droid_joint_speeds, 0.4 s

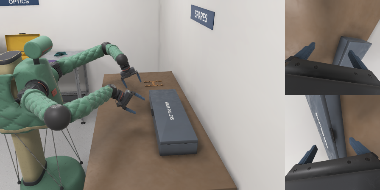R joints 111 60 -111 132 37 -68 -3, 746 -241 946, 84 0 -54, -54 0 -84, 105. L joints 103 43 -91 119 80 -87 -13, 720 106 962, 38 0 -93, 93 0 38, 108. Torso joints 490. Base. Camera 702 -1689 1686, 4 91 -42, 100 -6 -2

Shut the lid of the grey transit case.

[0.19, 0.01, 0.03, -0.03, 0.60, -0.05, -0.25, 0.00, 0.00, 0.00, 0.00, 0.00, 0.00, 0.00, 0.00, 0.02, 0.000, 0.000, 0.000, 0.000]
